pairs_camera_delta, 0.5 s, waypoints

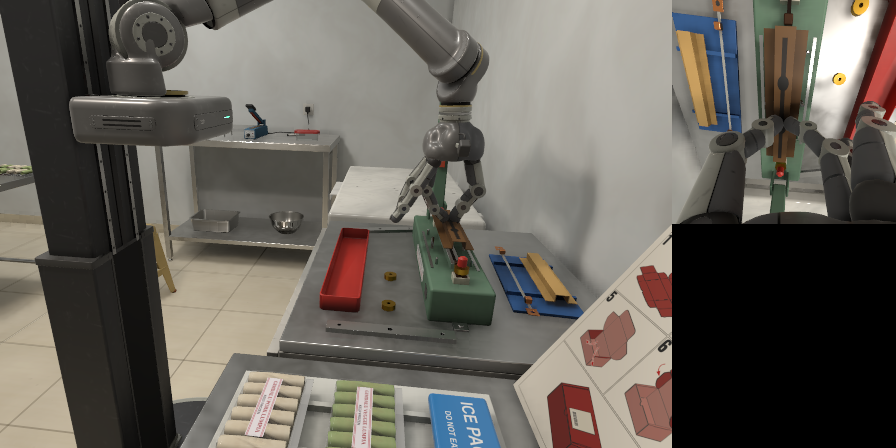R 225 -25 827, 3 95 31, -99 -1 12, 0, tips 0 -13 176, 30 105 172, 0 10 178, -30 95 176. Base. Camera 366, 3 -95 -32

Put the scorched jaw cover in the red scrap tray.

position x=-50 y=-14 z=+3 rotation rx=+0.1 ry=+0.2 rz=+0.9 grip=+1 thumb thumb_x=+0 thumb_y=+23 thumb_z=-12 index index_x=+0 index_y=+3 index_z=-2 middle middle_x=+0 middle_y=-34 middle_z=-21 ring ring_x=+0 ring_y=-1 ring_z=+0 | base forward=+0 left=+0 turn_left=+0.0
